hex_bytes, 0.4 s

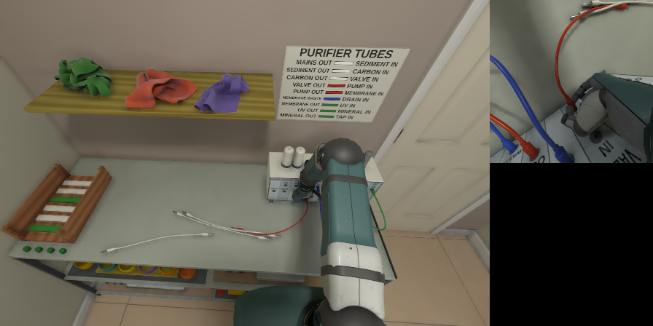R 304 916 590, 61 73 30, -76 65 -5, 0, tips 19 36 105, 18 58 107, 6 45 63. Base. Head 2 48. Camera 1794, 0 74 67, 100 0 0

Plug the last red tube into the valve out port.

800800800800800800FFF800800800800800800800800800800800800800800
